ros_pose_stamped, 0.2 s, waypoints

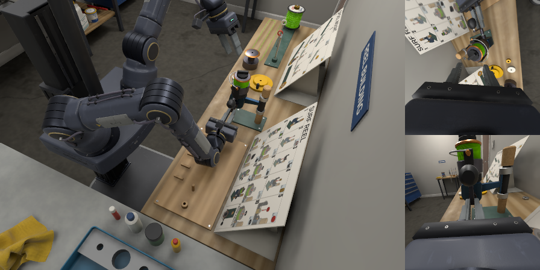R 461 170 80, 2 100 0, 100 -2 0, 9. L 417 247 297, 50 -1 -87, -76 48 -44, 50. Base. Camera 624 -494 802, -24 57 -79, 91 41 2
right_pose: {position: {x: 0.4614, y: 0.1704, z: 0.0805}, orientation: {x: -0.505, y: -0.493, z: -0.506, w: 0.496}}
right_gripper: {position: 0.0089}
left_pose: {position: {x: 0.4171, y: 0.2470, z: 0.2975}, orientation: {x: -0.492, y: 0.831, z: -0.135, w: 0.220}}
left_gripper: {position: 0.0499}
base: {forward: 0.0000, left: 0.0000, turn_left: 0.000}

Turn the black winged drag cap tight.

right_pose: {position: {x: 0.4612, y: 0.1758, z: 0.0806}, orientation: {x: -0.504, y: -0.493, z: -0.507, w: 0.496}}
right_gripper: {position: 0.0001}
base: {forward: 0.0001, left: -0.0001, turn_left: 0.000}
